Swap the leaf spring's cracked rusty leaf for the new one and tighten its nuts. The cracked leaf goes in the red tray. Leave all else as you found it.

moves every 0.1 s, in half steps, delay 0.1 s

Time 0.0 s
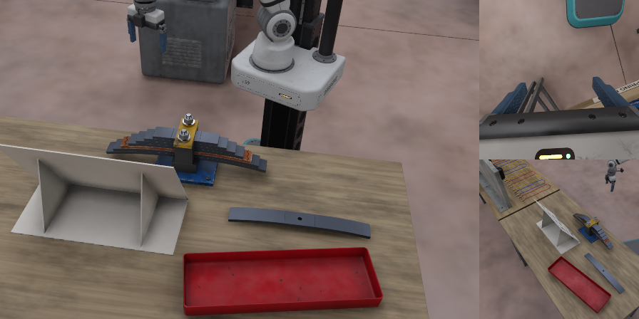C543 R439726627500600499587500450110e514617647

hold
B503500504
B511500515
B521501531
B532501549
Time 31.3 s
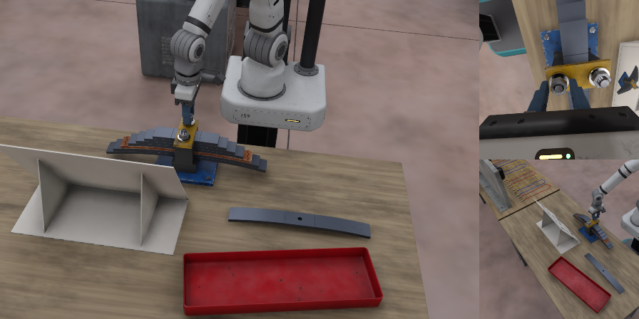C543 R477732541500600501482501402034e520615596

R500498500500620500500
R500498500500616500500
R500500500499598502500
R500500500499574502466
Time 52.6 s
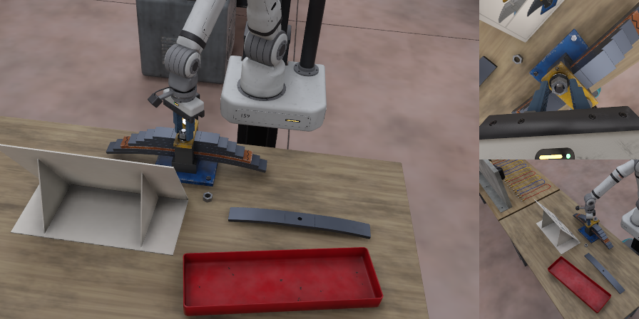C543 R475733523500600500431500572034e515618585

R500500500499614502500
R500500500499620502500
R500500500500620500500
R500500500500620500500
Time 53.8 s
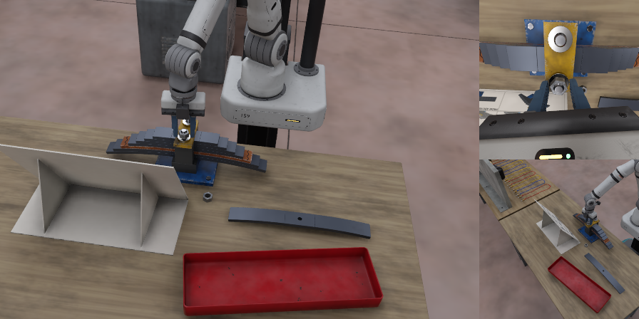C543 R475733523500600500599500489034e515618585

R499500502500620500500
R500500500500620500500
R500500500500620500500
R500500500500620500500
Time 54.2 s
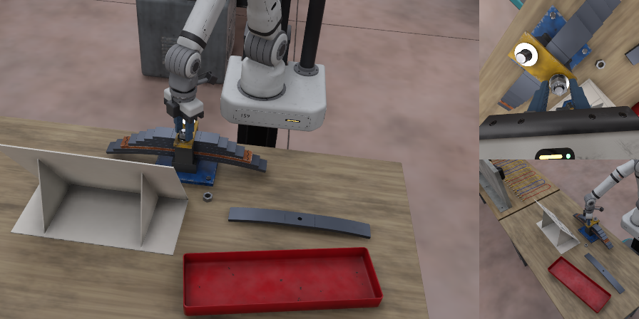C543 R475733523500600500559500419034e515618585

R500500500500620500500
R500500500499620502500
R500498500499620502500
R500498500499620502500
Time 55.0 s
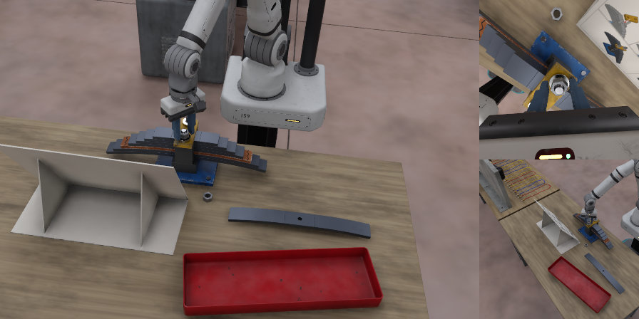C543 R475733523500600500415501447034e515618584

R500500500500544500500
R500500500500520500500
R500500500500506500500
hold
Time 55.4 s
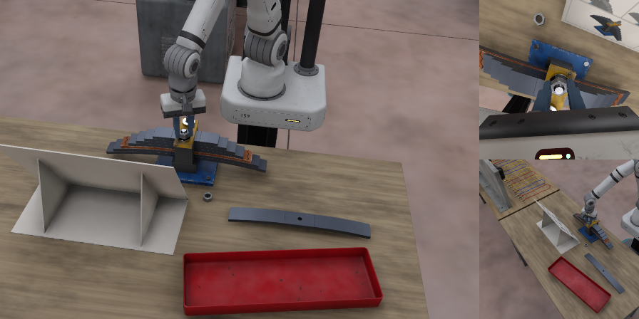C543 R475733523500600500404500472025e515618584

hold
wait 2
R500500500500456500500
R500500500500414500500
R500500500500388500500
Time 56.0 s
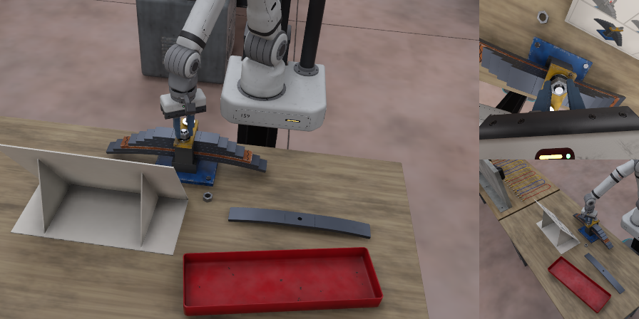C543 R475733523500600500407500464024e515618584

R500500500500382500500
R500500500501380498500
R500500500501380498500
R500500500501380498500
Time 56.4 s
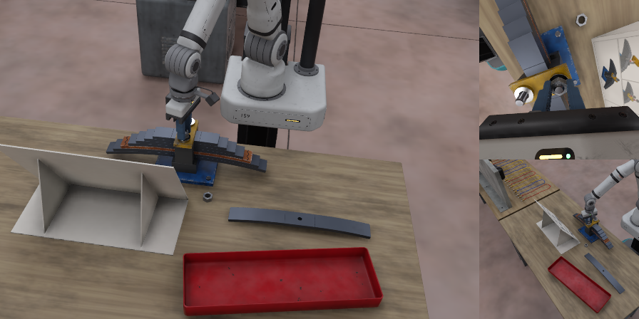C543 R475733523500600500470500404024e515618584

R500500500501378498500
R500500500501378498500
R500500500501380498500
R500500500501380498500
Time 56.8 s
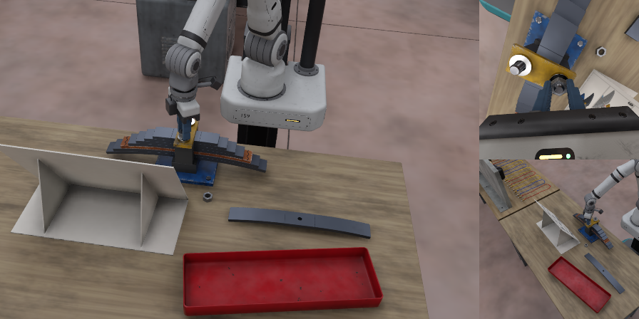C543 R475733523499600500542500409024e515618585

R500500500503380499500
R500500500503380499500
R500500500503380499500
R501500498503378499500
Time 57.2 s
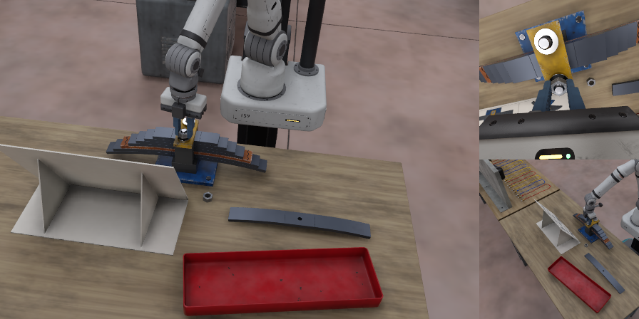C543 R475733523499600499598500480024e515618585

R501500498503378499500
R501500498503380499500
R501500498503380499500
R501500498503380499500
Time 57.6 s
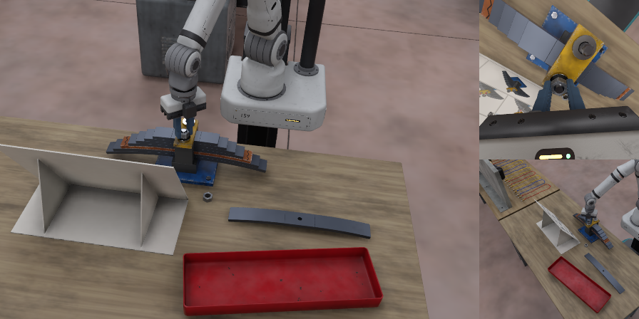C543 R475733523500600499581501559024e515618585

R501500498503378499500
R503500499501378498500
R503500499501380498500
R503500499503380499500
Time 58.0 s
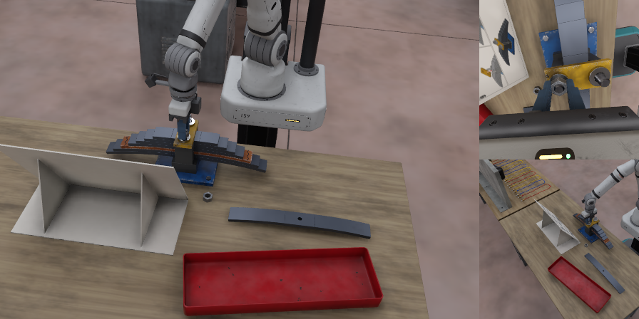C543 R475733523500600499520501598024e515618585

R502500501503382499500
R502500501503396499500
R502500501503418499510
R502500501503452499500
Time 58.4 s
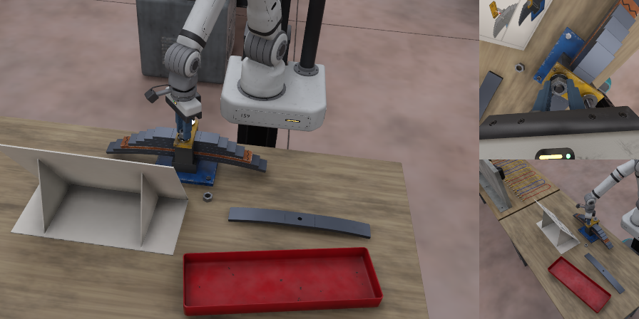C543 R475732523500600499439501579024e515618585

hold
hold
R500498500500508500500
R500498500500546500500
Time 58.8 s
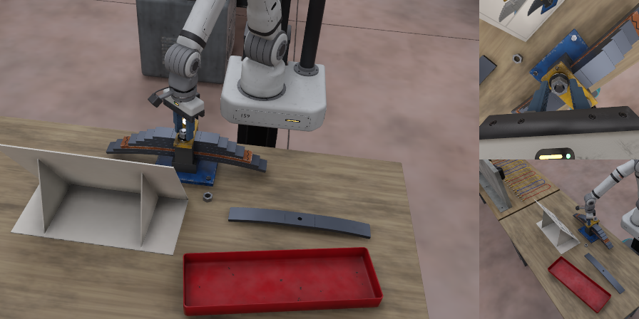C543 R475733523500600500428500570034e515618585

R500500500499590502500
R498500499499614502500
R500500500499620502500
R500500500500620500500
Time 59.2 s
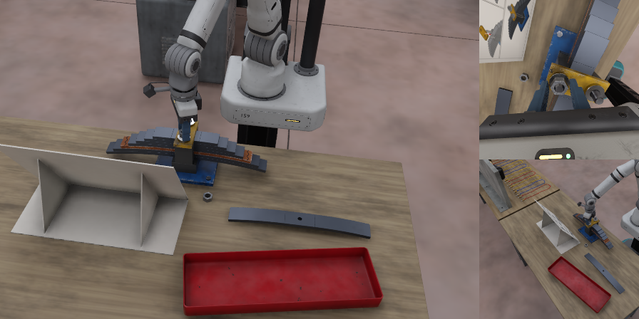C543 R475732523500600500480500598034e515618585

R500500500500620500500
R500500500500620500500
R500498500499620502500
R500500500500620500500
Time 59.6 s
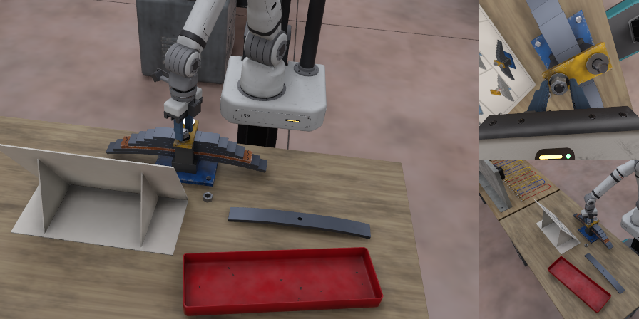C543 R475733523500600500559500580034e515618585

R500500500500620500500
R500500500500622500500
R500498500501620503500
R500500500500620500500
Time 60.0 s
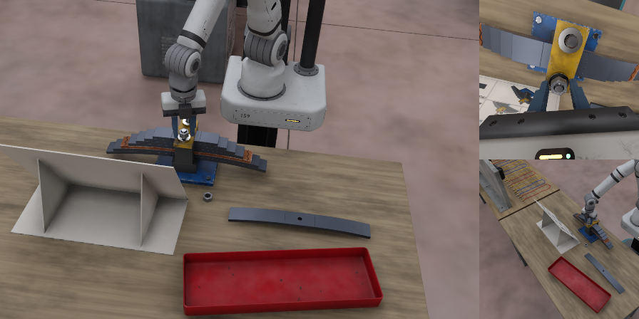C543 R475732523500600500600500510034e515618585

R500500500500620500500
R499500502500620500500
R500498500499620502500
R500500500499620502500
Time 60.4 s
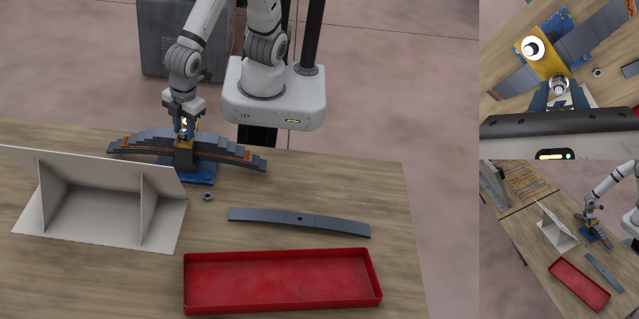C543 R475732523500600500574500433034e515618585

R500500500500620500500
R500500500500620500500
R500500500500620500500
R500500500499620502500
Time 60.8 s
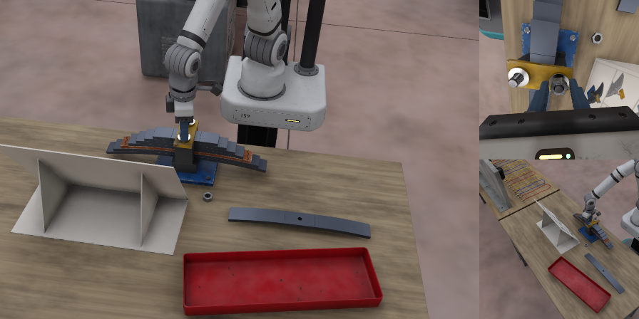C543 R475732523500600500511500401034e515618585

R500500500499622502500
R500500500500620500500
R500500500500616500500
R500500500500598500500
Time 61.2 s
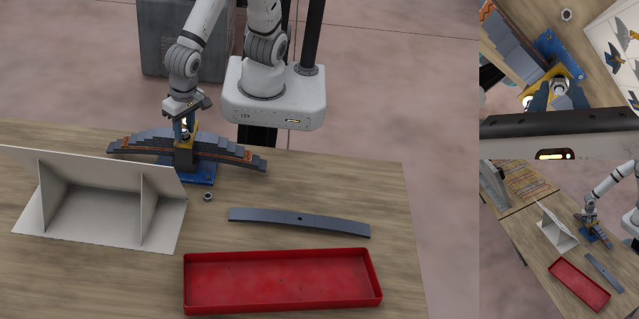C543 R475733523500600500427501432034e515618585

R500498500499574502466
R500498500500542500500
R500500500500520500500
hold
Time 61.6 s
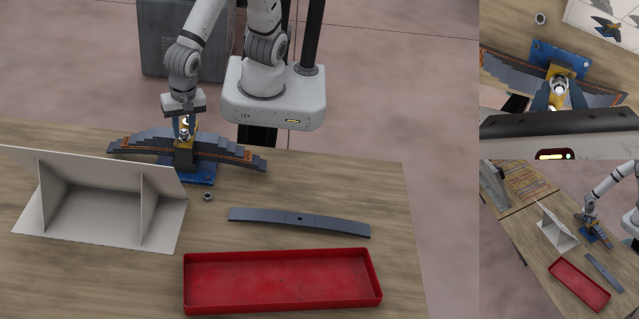C543 R475732523500600500405500470031e515618585

hold
hold
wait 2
R500500500500458500500
R500500500500414500500
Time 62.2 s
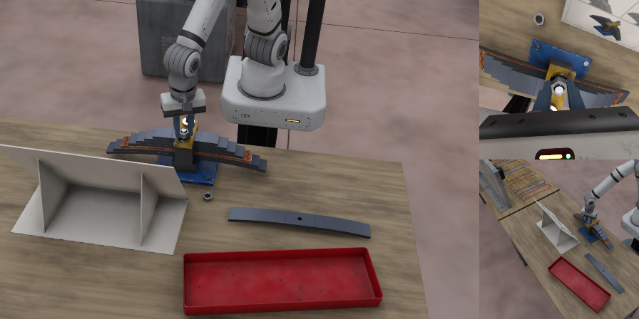C543 R475732523500600500404500472024e515618585

R500500500500386500500
R500500500500382500500
R500500500501380498500
R500500500501380498500
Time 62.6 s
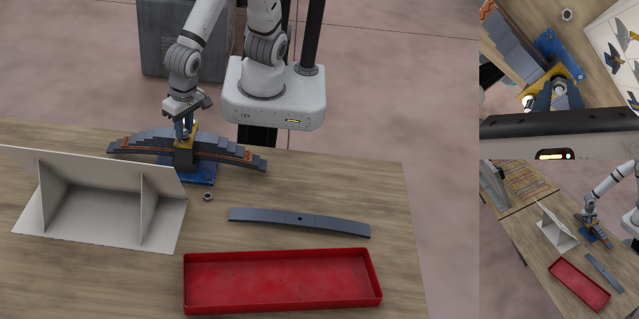C543 R475732523500600500443500418024e515618585

R500500500501380498500
R500500500501380498500
R500500500501380498500
R500500500501380498500
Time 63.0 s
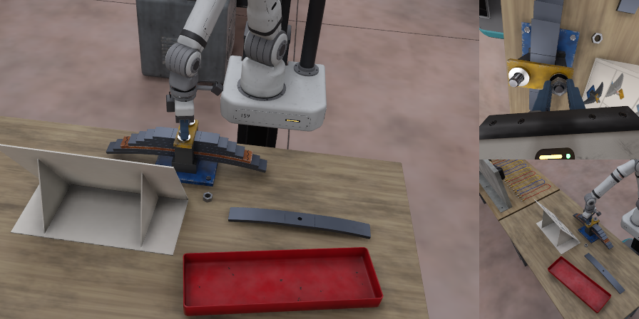C543 R475732523499600500512500401024e515618585

R500500500501378498500
R500500500503378499500
R500500500503380499500
R501500498503380499500
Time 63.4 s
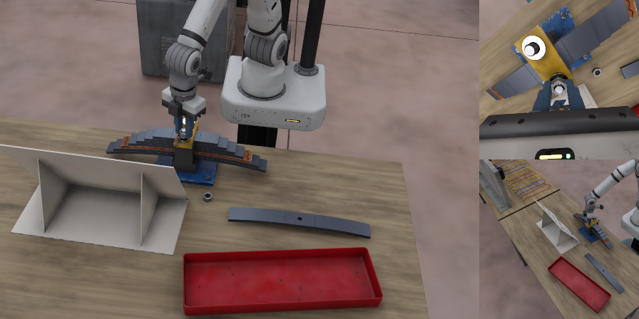C543 R475732523499600499582500442024e515618585

R501500498503380499500
R501500498503378499500
R501500498501378498500
R501500498501380498500
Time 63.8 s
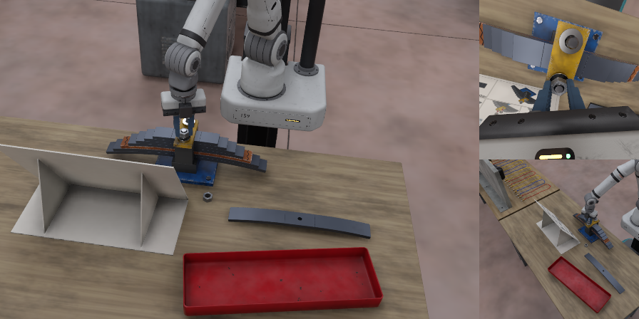C543 R475732523500600499598500521024e515618585

R501500498500380500500
R501500498501380498500
R503500499501378498500
R503500499501380498500
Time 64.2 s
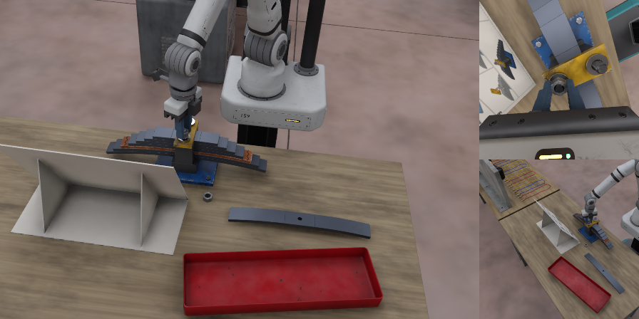C543 R475732523500600499540501592024e515618585

R503500499501380498500
R503500499501382498500
R502500501501396498500
R502500501501418498510
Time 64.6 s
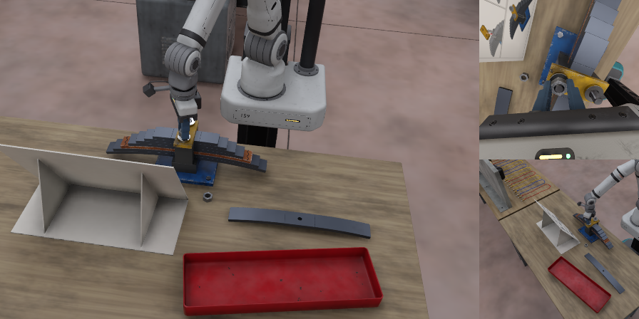C543 R475732523500600499469501595024e515618585

R502500501503452499500
hold
hold
R500500500500508500500
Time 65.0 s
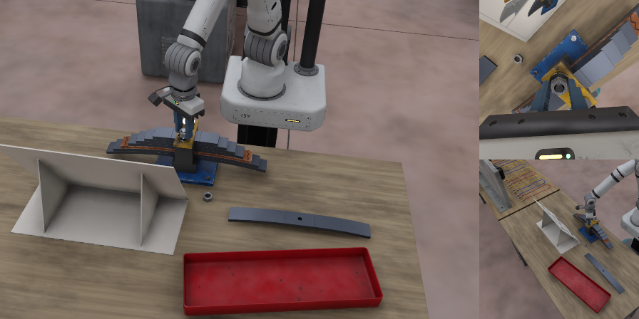C543 R475732523500600500428500569034e515618585

R500500500500548500500
R500500500500590500500
R500500500500614500500
R500500500499620502500
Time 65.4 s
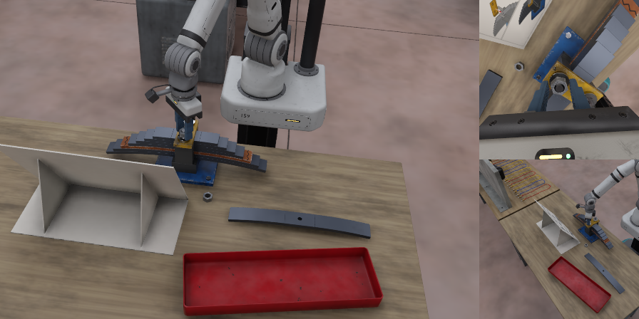C543 R475732523500600500452500588034e515618585

R500498500499620502500
R500498500499620502500
R500500500500620500500
R500500500500620500500
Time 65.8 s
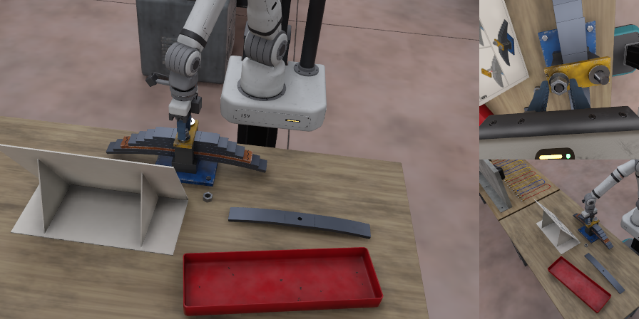C543 R475732523500600499532501595034e515618585

R500500500500620500500
R500500500500620500500
R500500500500622500500
R500500500502622501500
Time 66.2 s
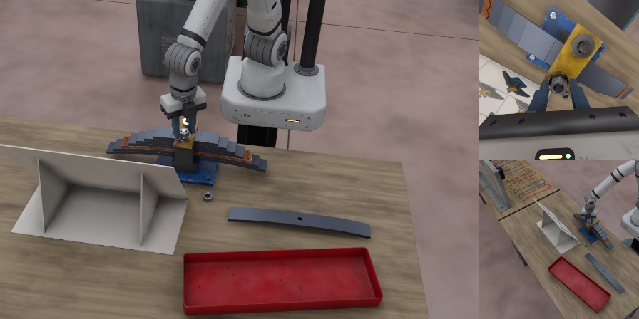C543 R475732523500600500592500540034e515618585

R500500500501620503500
R500500500499620502500
R499498502499620502500
R499498502500620500500
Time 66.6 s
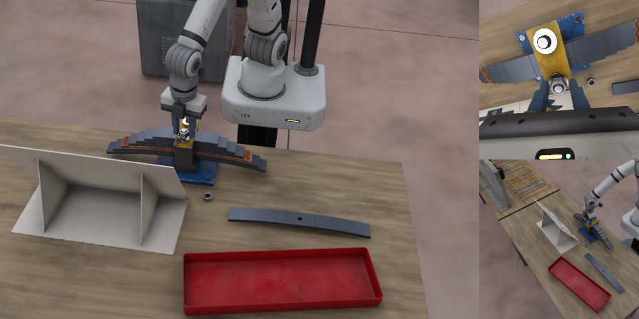C543 R475732523499600500591501459034e515618585

R500500500500620500500
R500500500500620500500
R500500500499620502500
R500500500499620502500
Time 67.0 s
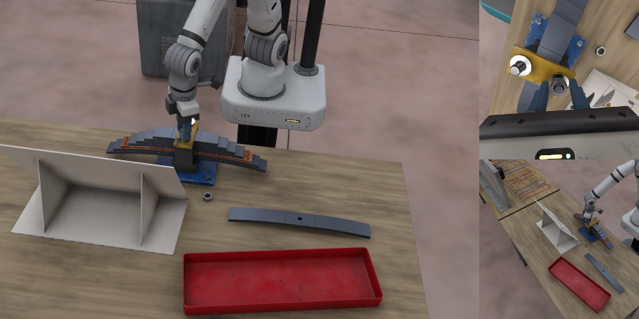C543 R475732523500600500531500405034e515618585

R500500500499620502500
R500500500500620500500
R500500500500620500500
R500500500500616500500
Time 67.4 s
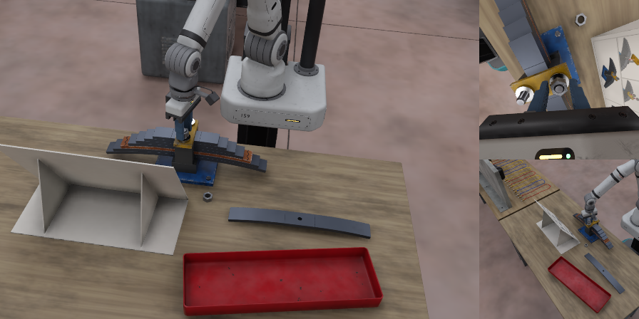C543 R475732523500600500450500413034e515618585

R500498500499598502500
R500498500499574502466
R500500500500542500500
R500500500500520500500
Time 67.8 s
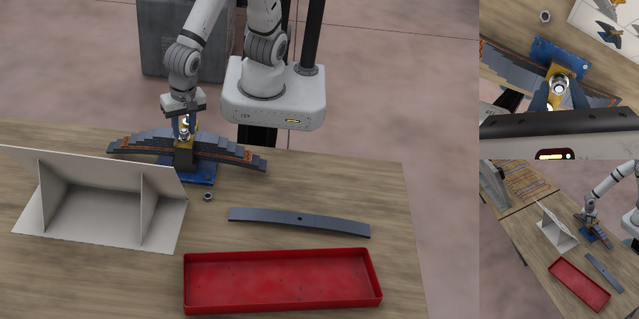C543 R475732523500600500407500464034e515618585

R500500500
hold
hold
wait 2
R500500500500458500500
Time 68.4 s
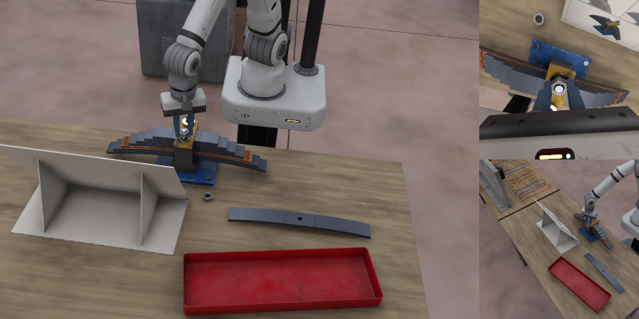C543 R475732523500600500404500473024e515618585

R500500500500414500500
R500500500500390500500
R500500500501388498500
R500500500501388498500
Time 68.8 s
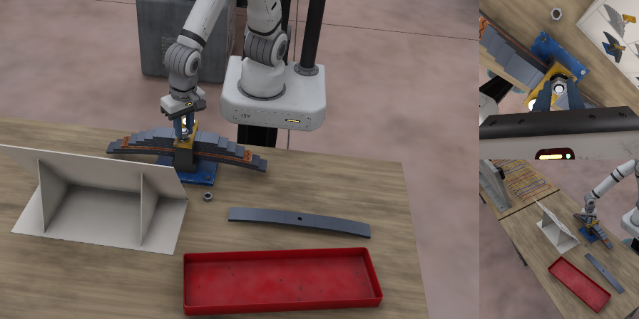C543 R475732523500600500426500432024e515618585

R500500500501388498500
R500500500501388498500
R500500500501388498500
R500500500501386498500
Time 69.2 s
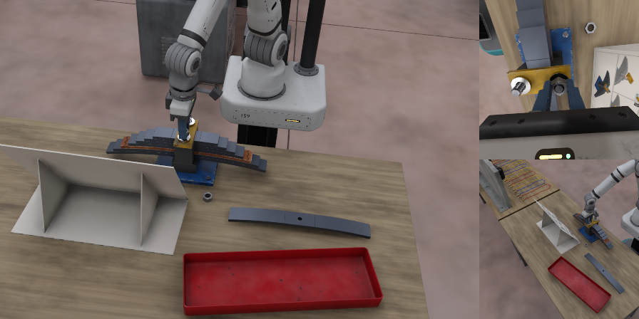C543 R475732523499600500495500400024e515618585

R500500500501386498500
R500500500501388498500
R500500500503388499500
R500500500503388499500
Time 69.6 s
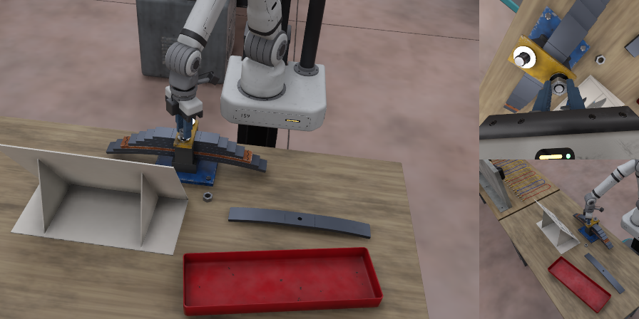C543 R475732523499600499567500426024e515618585

R500500500503386499500
R500500500503386499500
R500500500503386499500
R500500500503388499500
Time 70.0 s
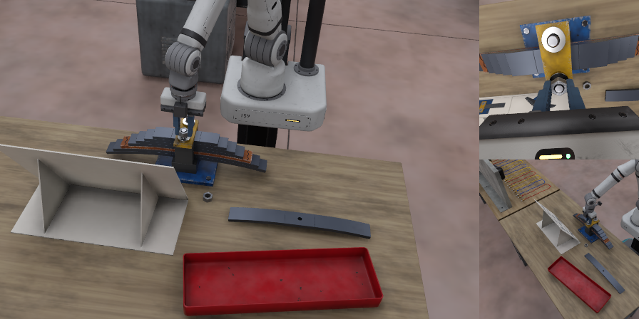C543 R475732523499600499599500485024e515618586

R500500500503388499500
R500500500503388499500
R501500498503388499500
R501500498503386499500
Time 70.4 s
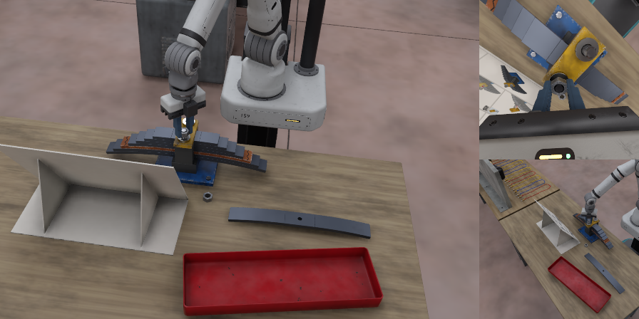C543 R475732523500600499575501566024e515618585

R501500498503388499500
R500500500501400498500
R500498500500416500500
R502496501500448500500
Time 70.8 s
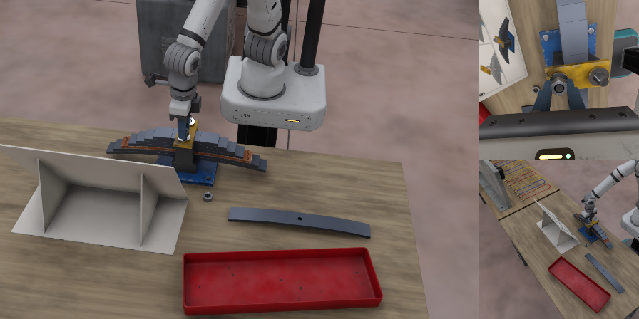C543 R475732523500600500517500599024e515618585

R503492499
R500494500
R500496500
hold
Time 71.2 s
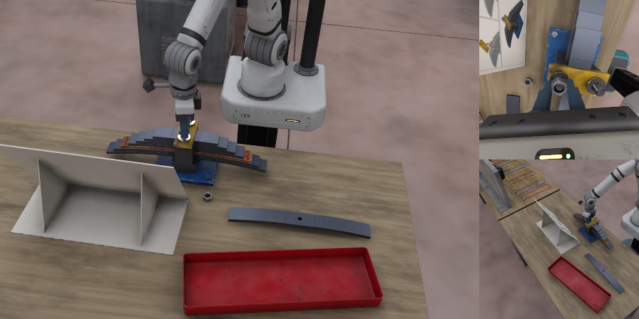C543 R475731523500600500486500599024e516618586

hold
R500490500
R500480500
R497460501498502499500
R491448500500508500500
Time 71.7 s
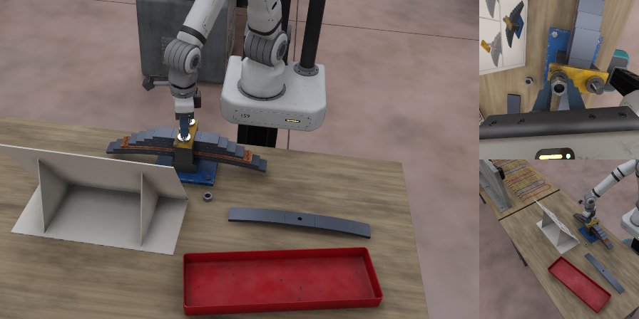C543 R475730523500600500487500599024e516617586

R475454497500522500500
R457476493500538500500
R436514489500556500500
R424544488500570500500
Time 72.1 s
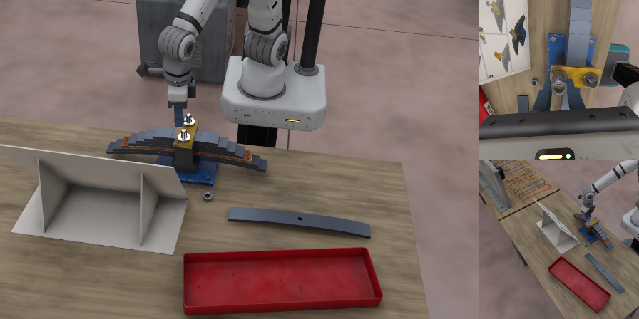C543 R471721523500600500501500600024e516617588

R417568487500580500500
R416576486501584503500
R415578488501584503500
R417578489499582502500
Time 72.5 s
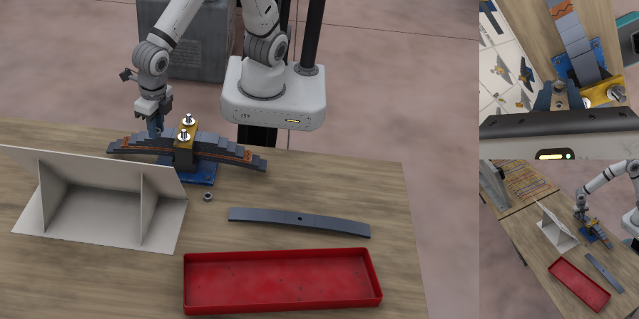C543 R455732520501600500551500586024e504623579

R417578489499582502500
R417578487499584502500
R417578487501584503500
R419578488499580502500
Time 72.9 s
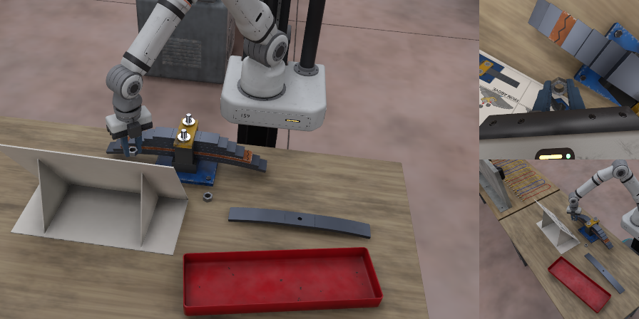C543 R438748517500600500590500544024e490634570

R431574491499568502500
R446570492499556502500
R465556494499536502500
R482544496499520502500
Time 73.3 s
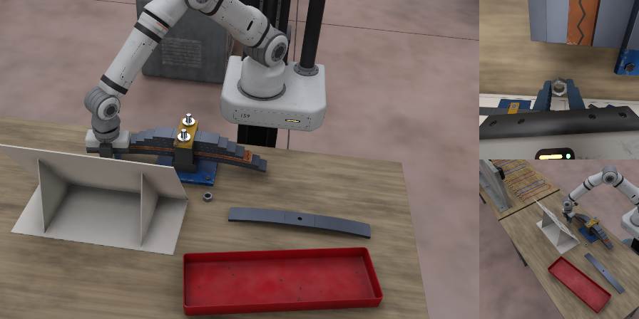C543 R424763515500600500600500496024e477647563

R494526499
R500514500
R500506500
hold
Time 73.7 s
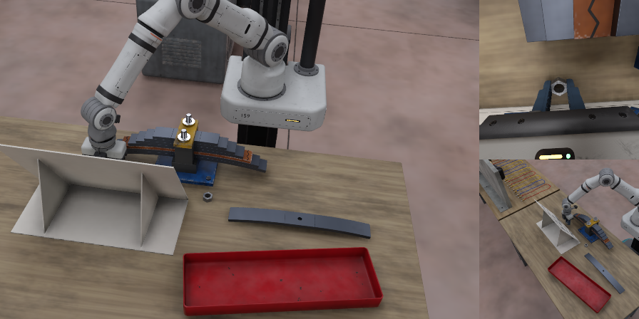C543 R421768515500600500599500487024e474651561

hold
R500500500500500500500
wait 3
R500500500500500500513
hold
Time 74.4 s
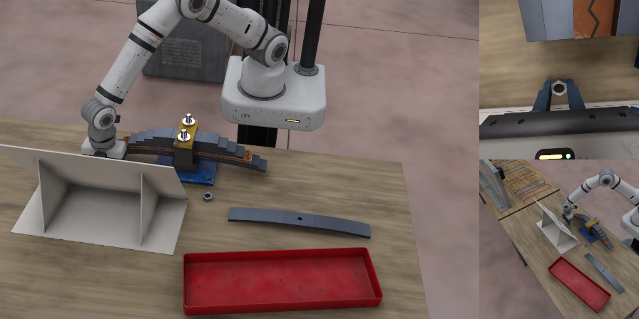C543 R421768515500600500599500487024e474651561

hold
hold
R500496500
R500486500
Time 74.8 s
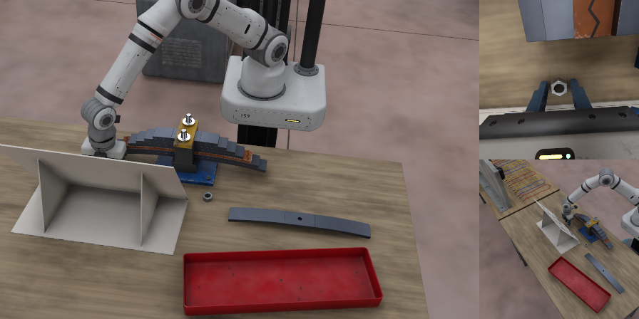C543 R421769515500600500599500487037e474651561

R505468503
R519442507
R539424512500498500531
R558414517
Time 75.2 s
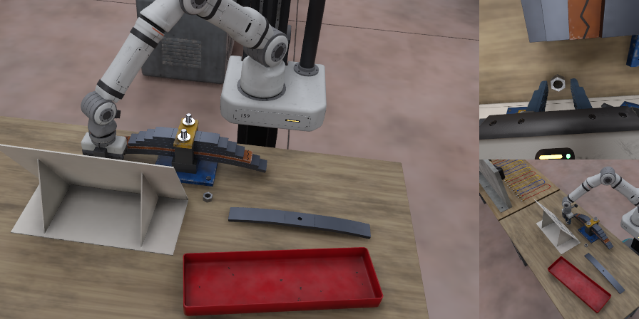C543 R423763515500600499599500487037e477647563

R574416522
R583416526
R586418528
R587418526
